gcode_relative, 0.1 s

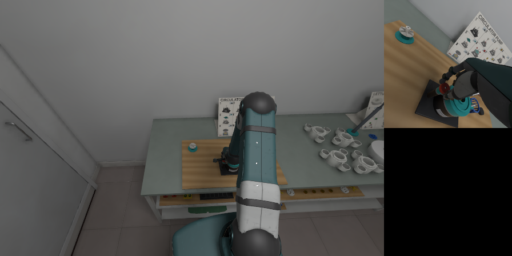R 514 -139 872, 0 0 -100, 95 -32 0, 2, tips 2 33 125, 29 58 126, 6 44 77. Camera 18 159 1739, 67 -12 -73, -18 -98 0

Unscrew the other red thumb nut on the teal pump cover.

G91 G1 X0.0 Y0.0 Z0.0 A0.0 B0.0 C0.0 S5.5
M100 (thumb) 1.1 -1.6 -0.3
M100 (index) -0.5 1.6 0.1
